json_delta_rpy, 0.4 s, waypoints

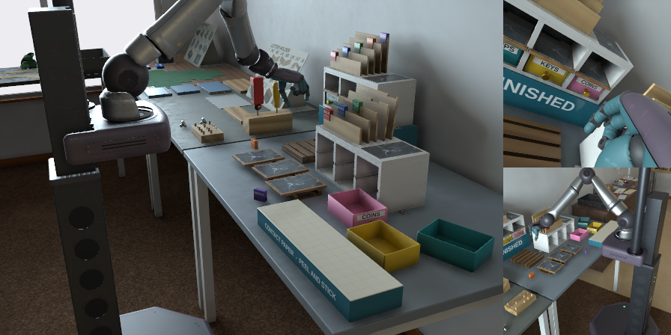R 641 200 206, 28 -1 -96, 91 -31 27, 30, tips 15 16 124, 15 78 125, 6 44 74, -10 41 66, -21 39 59. Base. Camera -104 -1332 630, 33 87 -36, 93 -36 -3

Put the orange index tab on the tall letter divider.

{"arm": {"position": {"x": -50.7, "y": 86.3, "z": -59.2}, "rotation": {"roll": 7.9, "pitch": 3.2, "yaw": -26.9}, "thumb": {"thumb_x": 0.1, "thumb_y": 0.0, "thumb_z": 0.0}, "index": {"index_x": -0.8, "index_y": 0.2, "index_z": 0.4}, "middle": {"middle_x": 0.0, "middle_y": 0.0, "middle_z": 0.1}, "ring": {"ring_x": 0.0, "ring_y": 0.0, "ring_z": 0.1}, "little": {"little_x": 0.1, "little_y": 0.1, "little_z": -0.5}}, "base": {"forward": 0.0, "left": 0.1, "turn_left": 0.0}}
